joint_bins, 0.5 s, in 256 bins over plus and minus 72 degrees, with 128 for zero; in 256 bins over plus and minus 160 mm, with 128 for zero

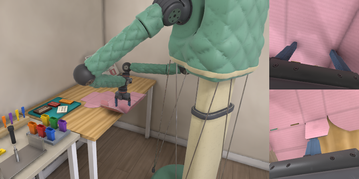R joints 30 6 -53 75 40 -85 -73, 686 130 48, -12 21 -97, 86 51 0, 0. L joints 23 51 -71 109 40 -70 1, 485 261 15, 0 0 -100, -85 -53 0, 100. Torso joints 945. Base. Camera -788 1015 798, 76 -52 -39, -55 -84 3

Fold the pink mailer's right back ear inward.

125 123 129 129 129 128 130 1 128 128 128 128 128 128 128 232 128 128 128 128
